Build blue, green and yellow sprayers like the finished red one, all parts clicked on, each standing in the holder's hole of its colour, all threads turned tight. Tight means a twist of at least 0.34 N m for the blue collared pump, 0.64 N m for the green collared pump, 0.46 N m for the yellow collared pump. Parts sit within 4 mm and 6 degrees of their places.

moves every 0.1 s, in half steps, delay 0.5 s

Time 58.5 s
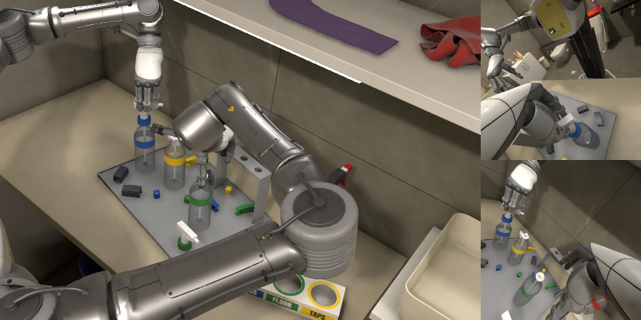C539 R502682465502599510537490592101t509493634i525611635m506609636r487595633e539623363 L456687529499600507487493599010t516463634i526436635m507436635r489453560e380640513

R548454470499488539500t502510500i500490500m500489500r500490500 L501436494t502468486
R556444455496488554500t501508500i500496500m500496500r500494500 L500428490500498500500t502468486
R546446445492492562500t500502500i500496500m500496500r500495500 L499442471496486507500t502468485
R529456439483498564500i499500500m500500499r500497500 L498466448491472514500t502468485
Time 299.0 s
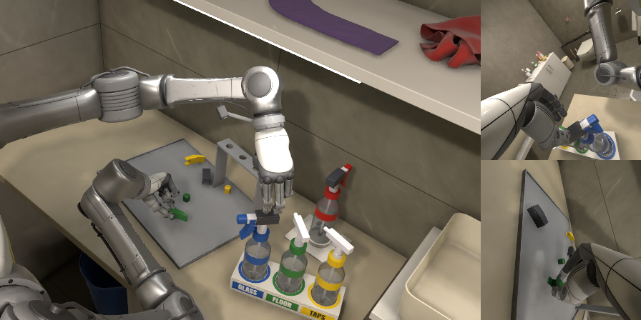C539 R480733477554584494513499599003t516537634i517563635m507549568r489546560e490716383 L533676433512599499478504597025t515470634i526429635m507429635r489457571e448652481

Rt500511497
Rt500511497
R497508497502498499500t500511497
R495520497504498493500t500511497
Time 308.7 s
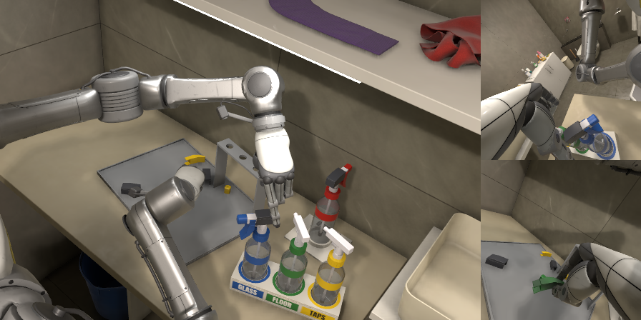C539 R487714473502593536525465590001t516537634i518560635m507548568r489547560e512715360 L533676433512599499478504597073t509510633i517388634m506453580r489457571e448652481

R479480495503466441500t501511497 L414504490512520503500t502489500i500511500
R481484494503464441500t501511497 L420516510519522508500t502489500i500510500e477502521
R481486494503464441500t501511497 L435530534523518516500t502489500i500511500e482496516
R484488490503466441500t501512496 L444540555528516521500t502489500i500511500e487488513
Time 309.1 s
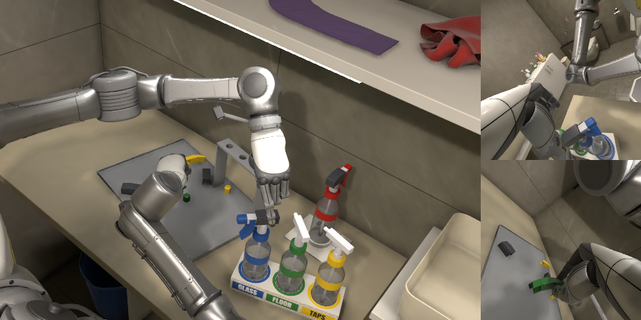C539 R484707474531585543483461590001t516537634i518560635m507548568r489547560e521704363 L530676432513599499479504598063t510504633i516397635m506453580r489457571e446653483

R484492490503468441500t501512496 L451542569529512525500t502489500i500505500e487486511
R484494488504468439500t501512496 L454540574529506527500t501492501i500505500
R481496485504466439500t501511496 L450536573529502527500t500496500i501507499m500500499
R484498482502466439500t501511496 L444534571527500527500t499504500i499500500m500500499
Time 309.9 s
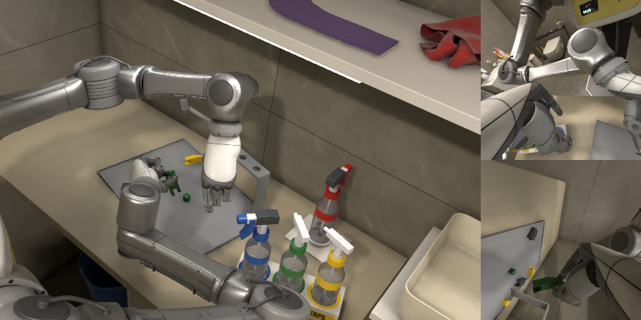C539 R478699472560537571423503563000t516538634i518560635m507548568r489547560e533681366 L502686445498597524502476597026t514478634i516420635m506453580r489457571e435652493

R493510478503472451500t501512496 L477504511506496508500t500502501i500497501m500500501r500500501e493486504
R494510482502480464500t501512496 Lm500500501e497490503
R496506489501490480500t501511496 Lr500500501
Rt501511496 L499498498
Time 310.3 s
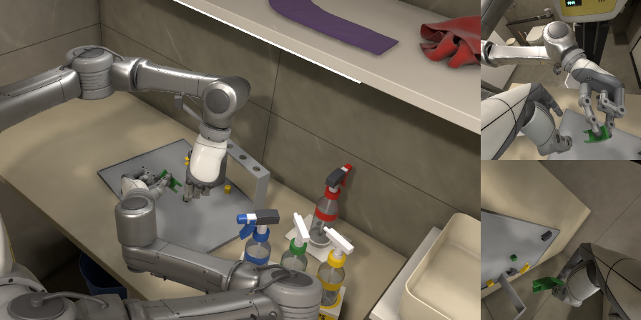C539 R474698469551509585419538544001t516537634i518560635m507548568r489547560e537670366 L490693459480589541506460591026t514479634i516422635m507453580r489457571e430647497

Rt501511496
Rt501512497
Rt501512497
Rt501512497
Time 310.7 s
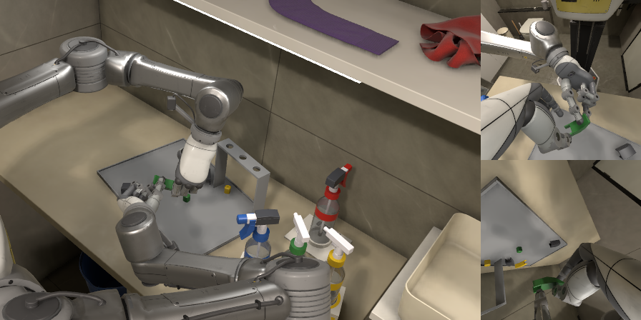C539 R472700465533491594430565531000t516538634i518560635m507548568r489547560e539661366 L484695463474585545506455589022t514476634i517423636m507453580r489457571e427644499

Rt501512496
Rt501512496 L497510503499498504500
Rt501512496 L493524511500498508500
Rt501511496 L491532514503498507500
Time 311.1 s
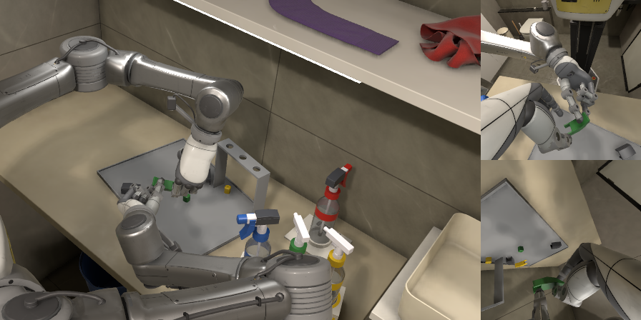C539 R472700465532490594432567530001t516537634i518560635m507548568r489547560e539661366 L484695463473585545506455589023t514477635i517422636m507453580r489457571e427644499

Rt501511496 L491530514
Rt501511496 L492518508
Rt501512497 L495506503500500500500
Rt501512497
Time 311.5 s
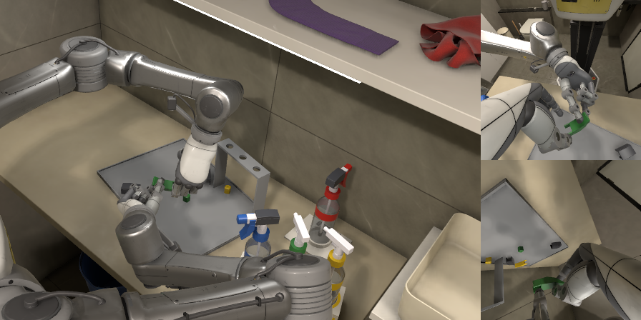C539 R472700465532490594432567530000t516538634i518560635m507548568r489547560e539661366 L484695463472585545506455589023t514477635i517422636m507453580r489457571e427645499

Rt501512497 Lt501497500i500502500
Rt501512496 Lt501494500i500506500
Rt501512496 Lt501493500i500507500
Rt501512496 Lt501494500i500507500
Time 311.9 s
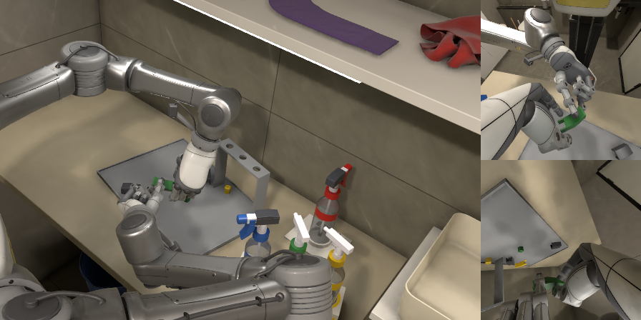C539 R472700465532491594432567529001t516537634i518560635m507548568r489547560e539661366 L482701466469584545506454589023t514477635i516422636m507453580r489457571e426648499

Rt501511496 Lt501495500i500507500
Rt501511496 Lt501495500i500507500
Rt501511496 Lt501495500i501507500
Rt501512497 Lt501494498i501507498
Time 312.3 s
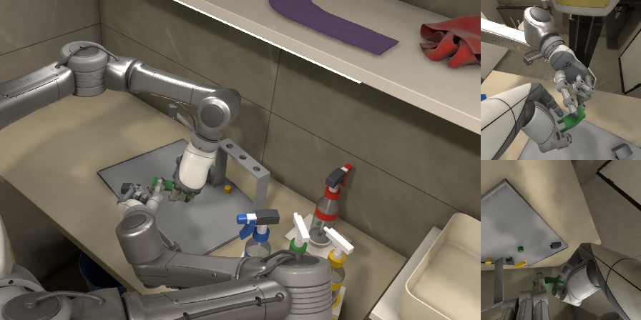C539 R472700465532491594432567530000t516538634i518560635m507548568r489547560e539661366 L482701466469584545506455589019t514474635i517424636m507453580r489457571e426648499

Rt501512497 Lt501486496i502515495m500500497r500500497
Rt501512497 Lt502479492i503522491
R499498498t501512496 Lt502478492i504522491m500500496r500500497
Rt501512496 Lt502477492i504523491m500500497r500500497
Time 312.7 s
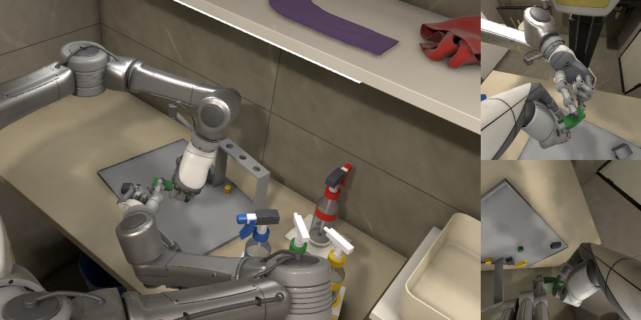C539 R472700465532491594432567530001t516538634i518560635m507548568r489547560e539661366 L482701466469584545506454589009t515468635i517432636m507453580r489457571e426648499

Rt501512496 Lt502477492m500500497r500500497
Rt501511496 Lt502478493m500500497r500500497
Rt501511496 Lt502478493m500500497r500499497
Rt501510497i502491497 Lt502477493m500500497r500499497
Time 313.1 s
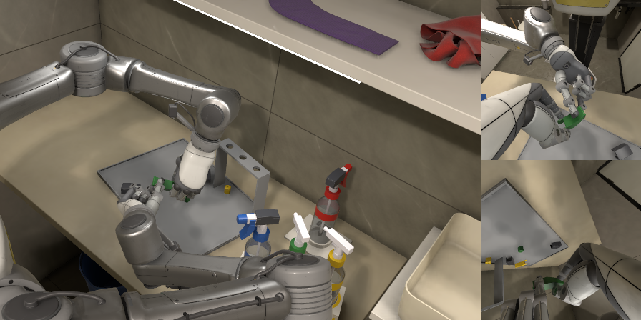C539 R472700465532491594432567530000t516538634i518560635m507548568r489547560e539661366 L482701466469584545506454589007t516467634i517434636m507453578r489457569e426648499

Rt500505499i500496499 Lt502477492m500500497r500499497
Rt500500501i499500500 Lt502477493m500500497r500499497
Rt500499500i500501500 Lt502477493m500500497
Lt502477493m500499497r500499499
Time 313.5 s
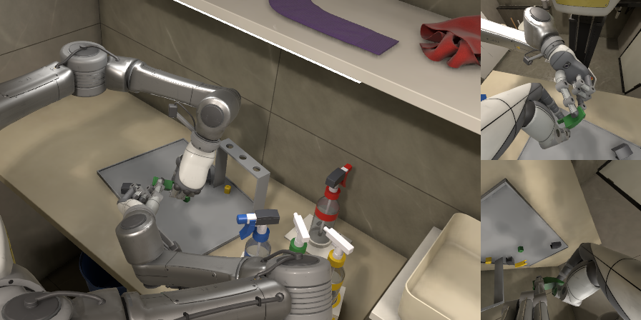C539 R472700465532491594432567530000t516538634i518560635m507548568r489547560e539661366 L482701466469584545506455589007t516467634i517434636m507453574r489457566e426648499

Rt500499499i500501499 Lt502477492r500498499
Rt500498500i500502500 Lt502477492
Rt499495500i499507500m500500502r500499502 Lt502477492
Rm500500504r500498505 Lt502477492
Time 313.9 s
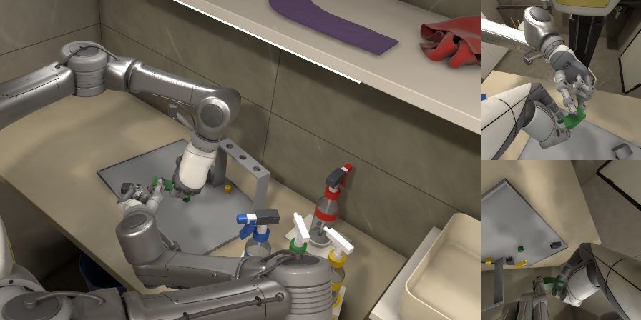C539 R472700465532491594432567530002t516537634i517561636m507548568r489547560e539661366 L482701466469584545506454589007t516467634i517434636m507453571r489455562e426648499

Rt500498500m500499504r500497507 Lt502477492
Rm500499508r500498507 Lt502477492
R494500488r500499506 Lt502477492
R491500477m500501504 Lt502477492
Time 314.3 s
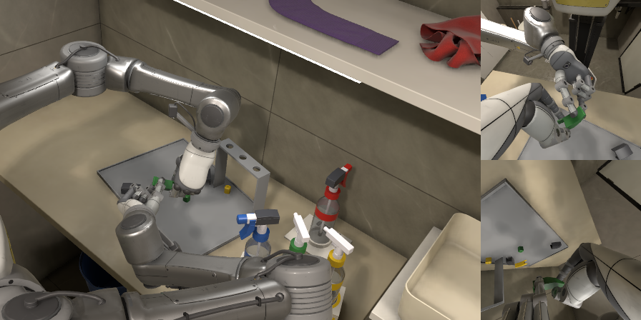C539 R472700465532491594432567530005t516535634i518563635m507548568r489547560e539661366 L482701466469584545506454589007t516467634i517434636m507452568r489453560e426648499

R488502464m500500502r500500502 Lt502477492
R484502455m499500502r500500501 Lt502477492
R485500460 Lt502477492
R488500471m500500502e504500493 Lt502477492
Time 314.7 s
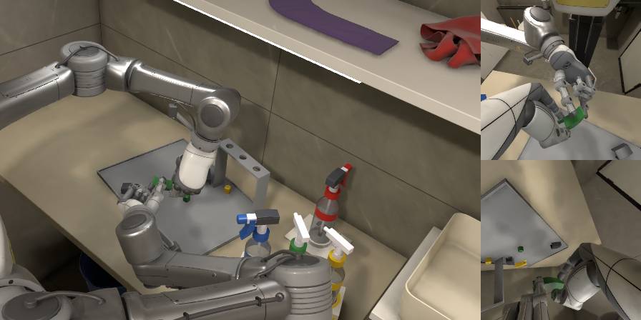C539 R472700465532491594432567530010t515532634i517569636m507547575r489543568e539661366 L482701466469584545506454589007t516467634i517434636m507452568r489453560e426648499

R494500482e503494497 Lt502477492
Rm500500501e503496497 Lt502477492
Lt502477492
Lt502477492
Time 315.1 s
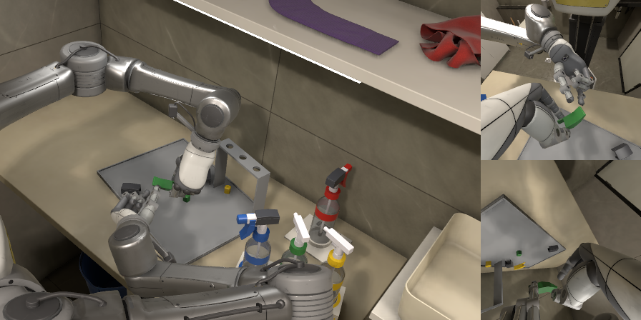C539 R469701457532491594432567529010t515532634i517569636m507547579r489543571e540663364 L482701466469584545506455589007t516467634i517434636m507452568r489453560e426648499

Lt502477492
Rt500498501i500504501m500500502 Lt502477492
Rt498488502i500516502m499502516 Lt502477492
Rt495473502i502529502m498517539 Lt501477492
Rt494464499i506532500m499550550 Lt501477492
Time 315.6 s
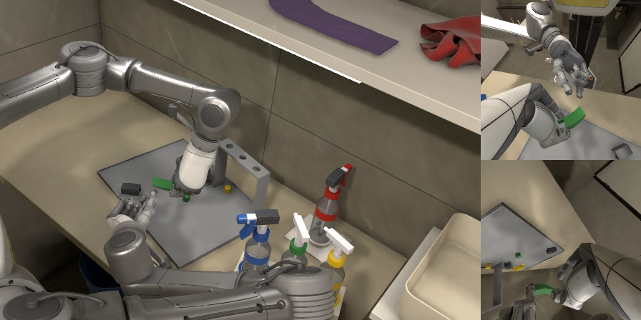C539 R468701454532491594432567530010t515532634i517569636m507547580r489543571e540663363 L482701466469584545506454589007t516467634i517434636m507452568r489453560e426648499

Rt495470497i506526497m501562537 Lt501477492
Ri507515496 Lt501477492
Rt499493498m502523501 Lt501477492
Lt501477492
L496498499t501477492
L491492510493492494500t501477492
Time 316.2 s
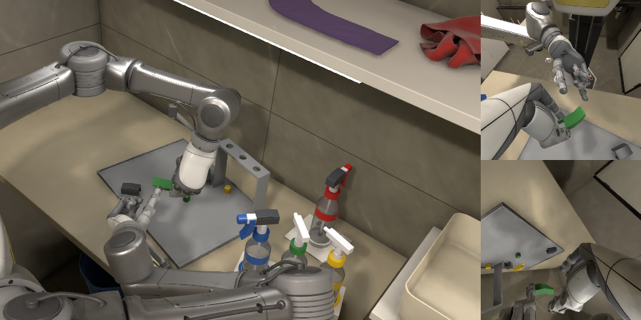C539 R468701454532491594432567530057t511507637i519597638m505563620r489543571e540663363 L482701466469584545506454589007t516467634i517434636m507452568r489453560e426648499

R498500500t500503501i500504499m500499501 L485482529485480486500t501477492
R496500516494498499500t501506500i500501499m500495500 L473476553478466479500t501477492
R497498538486498499500t501509500i500497499m500491500 L463474571476456472500t501477492
R499498566477502503500t502510500i500492500m500489500 L454472584477450468500t501477492
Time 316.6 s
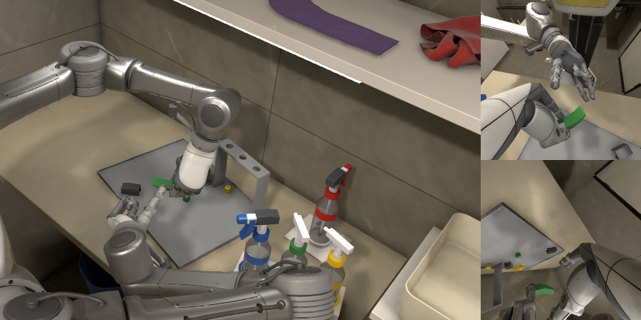C539 R468701454532491594432567529104t509490633i525608636m507612635r489543571e540663363 L482701466469584545506454589007t516467634i517434636m507452568r489453560e426648499

R500500588468508507500t502510500i500490500m500489500 L449468589479450466500t501477492
R501502601464518514500t502510500i500490500m500489500 L447466588482450469500t501477492
R498504604463528520500t502511500i500489500m500489500 L445464586488452473500t501477492
R493506599467540527500t502511500i500489500m500489500 L442462581494454474500t501477492
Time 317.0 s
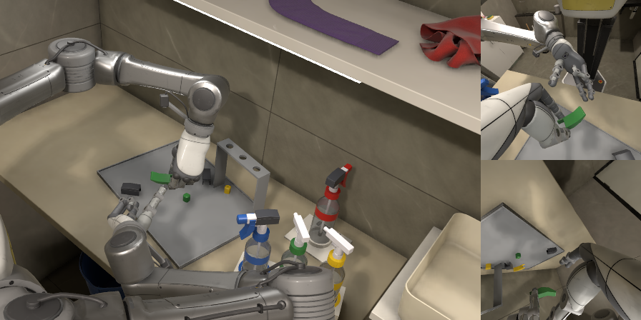C539 R468702455531492595432568528102t509493634i525610636m507611636r489543571e540662364 L480699472471590533490463592007t516467634i517434636m507452568r489453560e415649505

R487504589470548530500t502511500i500489500m500489500 L441458577498458475500t501477492
R482504576476554531500t502510501i500489500m500490500 L440454574499460477500t501477492
R477504564483558531500t500502500i500495500m500495500 L439452570503462480500t501477492
R475506554488560532500t500502500i500495500m500496500e430518562 L438450564505462481500t501477492
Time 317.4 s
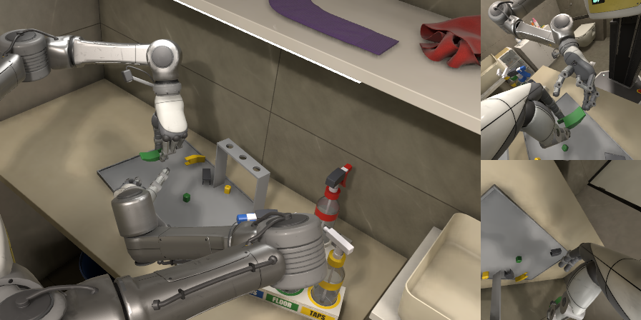C539 R469703473537513592430569518076t511505634i525598636m507597635r489543571e534647379 L471693489486599510451484586007t516467634i517434636m507452568r489453560e385650513

R471508545494560534500i500498500m500499500e434528553 L437446559508464481500t501477492
R469508536497560532500t500505499i500496499m500497499r500500499 L438442553510466482500t501477492
R467510527499560531500t500501500i500499500m500499500r500500501 L440442548512468482500t501477492
R464510521503560531500t500501500i500499500r500500501 L451452536511474486500t501477492
